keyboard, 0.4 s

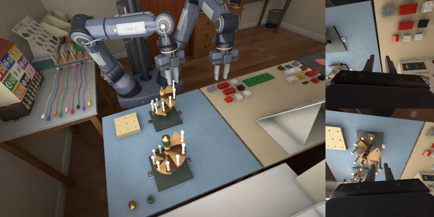R 9 401 540, 7 99 -15, 88 1 48, 23. L 236 441 601, 3 98 -20, 99 0 12, 32. Base. Camera 1363, -7 72 69, 100 9 0

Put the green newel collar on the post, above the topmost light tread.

R> a1 r16 s2
